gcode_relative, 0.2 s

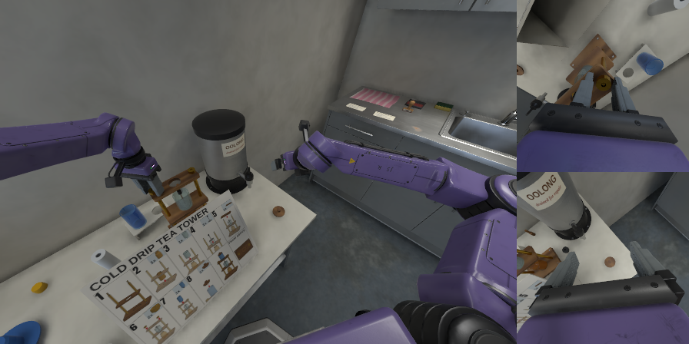R 536 -229 335, 67 1 -74, 1 -100 0, 94. L 562 216 299, 0 0 -100, 40 92 0, 35. Base. Camera 130 -20 731, 69 -18 -70, -25 -97 0

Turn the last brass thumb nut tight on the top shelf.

T2 G91 G1 X0.0 Y0.0 Z0.0 A0.0 B0.0 C0.0 S0.3
